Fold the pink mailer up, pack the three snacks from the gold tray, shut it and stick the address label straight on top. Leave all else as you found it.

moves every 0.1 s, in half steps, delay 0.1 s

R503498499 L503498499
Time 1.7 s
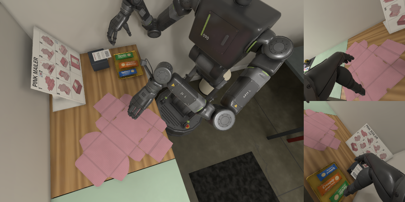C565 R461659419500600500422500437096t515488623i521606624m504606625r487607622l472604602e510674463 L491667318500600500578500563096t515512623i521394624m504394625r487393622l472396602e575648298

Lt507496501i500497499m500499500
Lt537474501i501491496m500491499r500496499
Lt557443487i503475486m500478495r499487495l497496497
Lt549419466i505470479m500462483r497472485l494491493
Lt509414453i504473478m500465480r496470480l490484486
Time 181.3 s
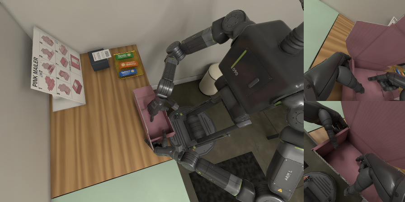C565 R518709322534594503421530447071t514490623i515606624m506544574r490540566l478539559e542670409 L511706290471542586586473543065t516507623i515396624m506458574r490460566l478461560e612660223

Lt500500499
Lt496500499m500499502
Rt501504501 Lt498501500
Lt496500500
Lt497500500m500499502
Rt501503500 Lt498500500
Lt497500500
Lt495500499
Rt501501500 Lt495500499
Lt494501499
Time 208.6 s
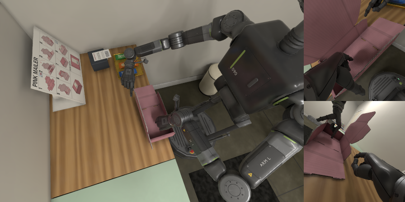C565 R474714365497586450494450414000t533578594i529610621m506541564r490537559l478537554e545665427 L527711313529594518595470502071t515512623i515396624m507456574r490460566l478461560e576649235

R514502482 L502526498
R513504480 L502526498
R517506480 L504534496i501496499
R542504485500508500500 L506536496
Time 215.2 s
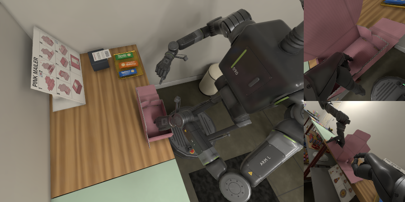C565 R522705382472579445465438430000t533578594i529610622m506541564r490537559l478537554e607660457 L525714313522596518597477501071t515512623i515397624m507456574r490460566l478461560e577652235

Li500513503
Li500512503
Li500511503
hold
Li499510502
Li499510502
Li499509502
hold
Li499508502
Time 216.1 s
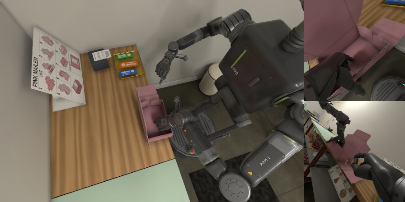C565 R522705382472579445465438430000t533578594i529610622m506541564r490537559l478537554e607660457 L525714313522596518597477501071t515512623i515397624m507456574r490460566l478461560e577652235

Li499507502
hold
Li500507501
hold
Li500507501
hold
Li499505501
Li499504500
Li499503500
Li499502500
Li500501500
Li500501500
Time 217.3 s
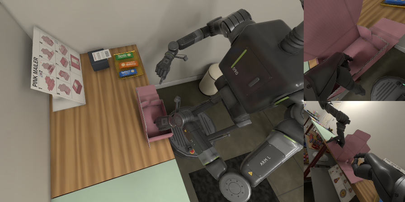C565 R522705382472579445465438430000t533578594i529610622m506541564r490537559l478537554e607660457 L526714313522596518597477501072t515512623i515395624m507456574r490460566l478461560e577652235

Li500500499
hold
Li500500499
Li500499499
hold
Li500499499
hold
Li500498499
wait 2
Li500497498
Rt500500501
Rt499491511i497499501
Rt495464528i492498501m500501503r500501501l500501501 Li500497498
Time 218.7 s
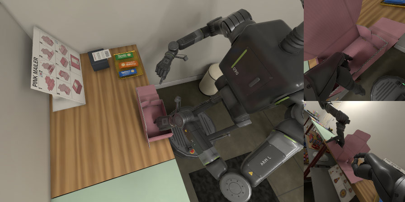C565 R522705382472579445465438430000t533576597i528610622m506541564r490537559l478537554e607660457 L526714313523596518597477501073t515512623i515393623m507456574r490460566l478461560e578652235

Rt490438530i492496502m500501506r500501503l500501502
Rt487433518i491496501m500502508r500502506l501501502 Li500497498
Rt488452504i494497501m500502507l501501504 Li500497498
Rt492471497i496499500
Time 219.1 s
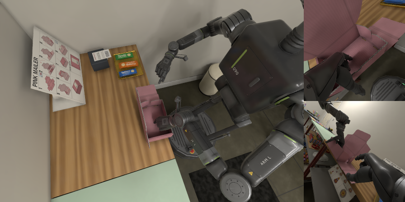C565 R522705382472579445465438430048t522511628i518606623m506542572r490539563l479538556e607660457 L526714313523596518597477501073t515512623i515393623m507456574r490460566l478461560e578652235

Rt495483496r500501502
Ri499500500
hold
Li501496498
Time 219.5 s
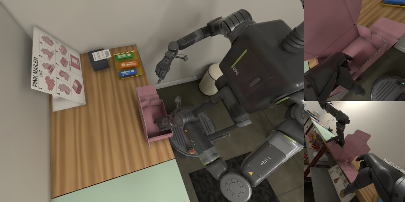C565 R522705382472579445465438430071t515489623i515606623m506543574r490540566l479539559e607660457 L526714313523596518597477501073t515512623i515393623m507456574r490460566l478461560e578652235

hold
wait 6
R510522504496514502500 Li501496498
R524546509492528504500e585534448
R534560511492534506500e602540425
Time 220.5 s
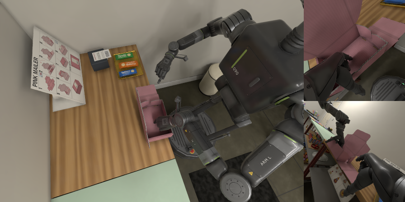C565 R524710383466577446459436435072t515488623i515606623m506543574r490540566l479539559e615664451 L526714313523596518597477501073t515512623i515393623m507456574r490460566l478461560e578652235

R530558511492534508500e596538411 Li501495497
R528556511492534506500
R524560509492532506500 L506528494
R504572500490526510500
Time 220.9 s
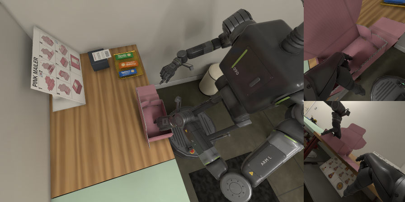C565 R530722386449571452449430450072t515488623i515606623m506543574r490540566l479539559e633672432 L527714313523596518597477501073t515512623i516392623m507456574r490460566l478461560e578652235

R482582488488520512500 Li500496498
R463560481490512508500
R455530481496506504500e463528473
R452508485
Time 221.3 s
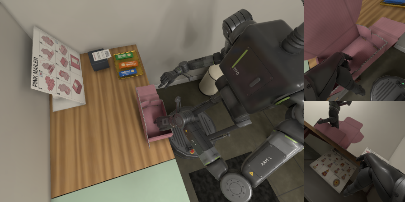C565 R526733384440564453449423461072t515488623i515606624m506543574r490540566l479539559e628682416 L527714313523596518597477501073t515512623i516392623m507456574r490460566l478461560e578652235

R454498487 Li500496498
R468476493502498498500
R486454496502494498500 Li500496498
R492436496502484496500
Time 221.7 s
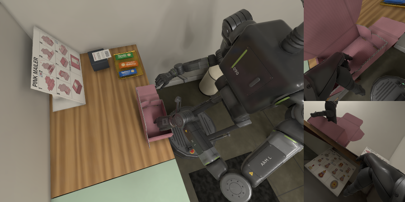C565 R518731382440565453449424460072t515488623i515605624m506543574r490540566l479539559e624682419 L527714313523596518597477501073t515512623i515392623m507456574r490460566l478461560e578652235

R490430490504472494500t500501500i500499500e476468593
R486426482506464494500e453462607
R487426472506462496500t500502501i500498501e439458600
R485426460506462498500t500503501e430462582
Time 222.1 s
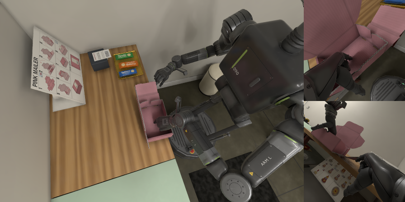C565 R517716379453568444456427447069t515489623i515602624m506543574r490540566l479539559e615675439 L527714313523596518597477501073t515512623i515392623m507456574r490460566l478461560e578652235

R487430448506462498500t500505501i500497501e424468562 Li500496498
R488442440504466502500e427482538
R490452434500470508500t500503500i500499500e432494518
R488464430498472510500t500504501i500498500e436508496
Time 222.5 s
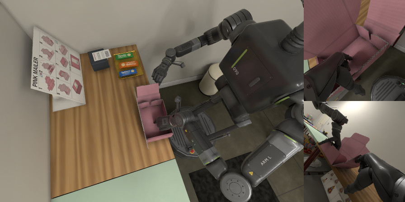C565 R516703368468570436472429435061t515494624i515597626m506543574r490540566l479539559e599670448 L526714313523596518597477501073t515512623i515392623m507456574r490460566l478461560e578652235

R484474430498472512500t500514502i500488502m500500498r500500498l500501498e437518480
R482484432496472514500t500527501i501476501m500500497r500500497l501500497e441526466
R482490436492476516500t501528500i502474500m500500497r500500497l501500497e451530457
R483500444489482520500t502528496i503474496m501500497r500500497l501500497
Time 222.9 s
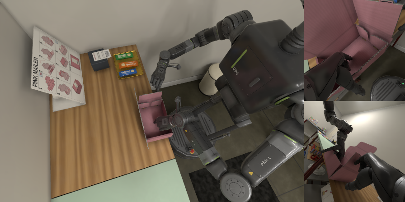C565 R513697353475566429493426434032t515514626i515578628m506543572r490540563l479539557e587675442 L527714313523596518597477501073t515512623i515392623m507456574r490460566l478461560e578652235

R483508452485486522500t502523493i502478493
R483510456487488520500t500507497i500495497m500500499r500500499l501500500
R483510460496490516500t499496501i499506501m500500502r500500502l500500502
R485516458512488510500t498482503i497522505m500501503r500500504
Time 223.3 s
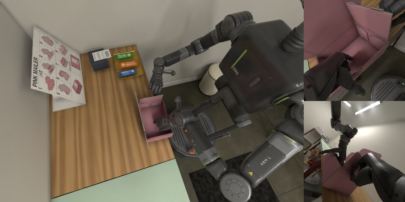C565 R510698344474555421511420441000t517536621i518550619m506543570r490540561l479539555e582681431 L527714313523596518597477501073t515512623i515392622m507456574r490460566l478461560e578652235

R487522456524488501500t499479502i497532506m500500502 Li502497498
R491520466522494497500t499478501i496543505m500500502l500500502 Li504499499
Rt500484500i499535498r500500502
Rt500489500i501523497m500500502l500500502 Li504499499
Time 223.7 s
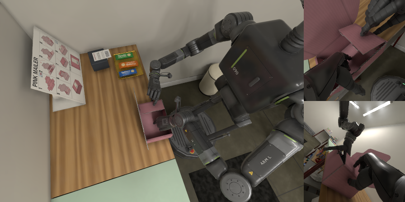C565 R508701338478564426517428433039t515512624i514588625m507543573r490540565l479539558e575680431 L526714313522596518597477502074t515512623i514391622m507456574r490460566l478461560e578652235

Rt500495500 Li503499499
Rt500499500i501502500 Li503499499
Ri501496501 Li504500500
R494502498i501492502 Li504500500
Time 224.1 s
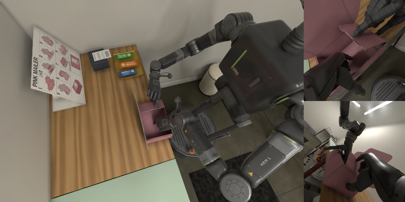C565 R509701338478564426516428433054t515505624i515604623m507543574r490540566l479539559e575680431 L526714312522596518597477502074t515512623i514391622m507456574r490460566l478461560e578652235

R494504498i501489502 Li504500500
R494504498i500488502
Ri500488502 Li504501500
Ri500490501
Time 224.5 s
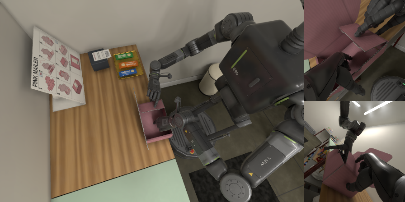C565 R508701338478564426516428433048t515506624i515594625m507543574r490540566l479539559e575680431 L526714312522596518597477502074t515512623i515391622m507456574r490460566l478461560e578652235

Ri500491501
Ri501492501 Li504501500
Li504501500
Ri501494500 Li504501500
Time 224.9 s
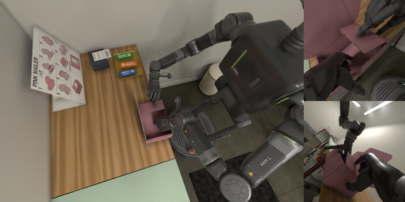C565 R508701338478564426516428433045t515506624i515588625m507543574r490540566l479539559e575680431 L526714312522596518597477502074t515512623i515391622m507456574r490460566l478461560e578652235

Li504501500
R496502498504498500500t500502500i500496500 Li504502500
R494504496516496502500t500505500i500496500m500500499r500500499
R494506492530496501500t501512500i501489500m500500497r500501498l500500498
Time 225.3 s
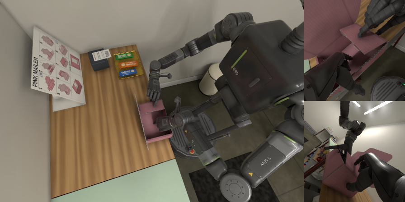C565 R508701338478567429518431430042t515508624i515586625m507543574r490540566l479539559e573679432 L526714312522596518597477502074t515512623i515391622m507456574r490460566l478461560e578652235

R492510490536496501500t501524497i502476497r500500497e449464527
R492510490536496501500t501524496i502475496m500500497r500500497l501500497
R492508490534496501500t499495500i499504500m500500502r500500502l500500502 Li504502501
R496506490530496503500t499493501i499510501r500500502l500500502
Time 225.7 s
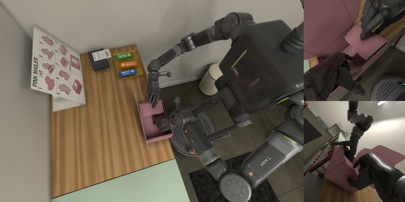C565 R507704337479581446520449416019t516522623i516568624m507544571r491540563l479539557e563672436 L526714312522596518597477502073t515512623i515392623m507456574r490460566l478461560e578652235

R496506494528498503500t498491501i498512501
R496506498526498503500t500499501i500501501l500500501
R498506498526498503500t501509500i501491500m500500499l501500500
R498508498526500503500i501489499m500500498r499500498l500500498
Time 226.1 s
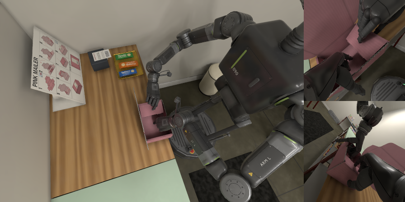C565 R507705337477591464523469408029t515517625i515579626m507544574r491540565l479539559e556668436 L526714312522596518597477502073t515512623i516392623m507456574r490460566l478461560e578652235

R496508498526500503500t500508499m500500498
R496508500526500503500i501492499m500500498r500501498
R498508500528500505500
R498508500532500507500 Li503502500
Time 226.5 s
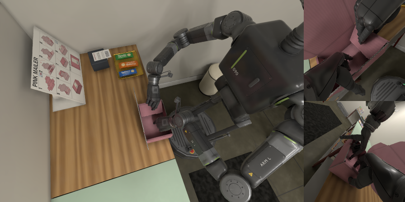C565 R507706337475595480524486404020t515525624i515574625m507544571r490540563l478539557e551666433 L526714312522596518597477502073t515512623i516392623m507456574r490460566l478461560e578652235

R498506500534500507500t500503499i501492499
R498506500534500507500l501500499
R498508500536498509500 Li502502500
R498508500532500509500t500502500i501494500
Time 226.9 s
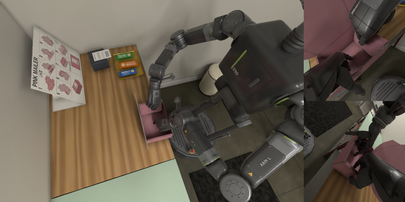C565 R506708338468595506524514404014t515527623i515569624m507543571r490541563l479539557e545665426 L526714312522596518597477502073t515512623i516392623m507456574r490460566l478461560e578652235

R498504500520500505500
Rt500502500
R496502502t500503500i500495499
hold
